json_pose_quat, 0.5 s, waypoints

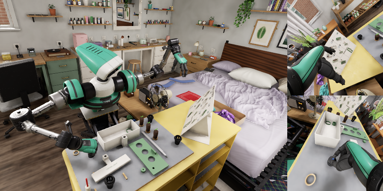R 439 -239 859, -30 8 -95, 26 96 0, 0, tips 15 36 123, 16 57 124, 7 44 67, -10 41 60, -22 41 55. L 369 469 1167, 0 0 -100, -100 0 0, 96, tips 15 12 123, 24 -105 124, 6 -106 125, -10 -40 66, -21 -39 59. Base. Camera 1116 -424 1583, -69 54 -48, 59 80 6
{"right": {"position": [0.439, -0.239, 0.859], "rotation": [0.156, -0.131, -0.979, -0.021], "gripper": 0.000, "thumb": [0.015, 0.036, 0.123], "index": [0.016, 0.057, 0.124], "middle": [0.007, 0.044, 0.067], "ring": [-0.010, 0.041, 0.060], "little": [-0.022, 0.041, 0.055]}, "left": {"position": [0.369, 0.469, 1.167], "rotation": [0.001, 0.707, -0.707, 0.000], "gripper": 0.096, "thumb": [0.015, 0.012, 0.123], "index": [0.024, -0.105, 0.124], "middle": [0.006, -0.106, 0.125], "ring": [-0.010, -0.040, 0.066], "little": [-0.021, -0.039, 0.059]}, "base": [0.000, 0.000, 0.000]}

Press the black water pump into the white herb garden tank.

{"right": {"position": [0.435, -0.216, 0.946], "rotation": [0.153, -0.181, -0.971, -0.029], "thumb": [0.016, 0.039, 0.123], "index": [0.016, 0.054, 0.124], "middle": [0.007, 0.044, 0.066], "ring": [-0.010, 0.042, 0.059], "little": [-0.022, 0.041, 0.054]}, "left": {"index": [0.023, -0.106, 0.124], "little": [-0.021, -0.039, 0.060]}}
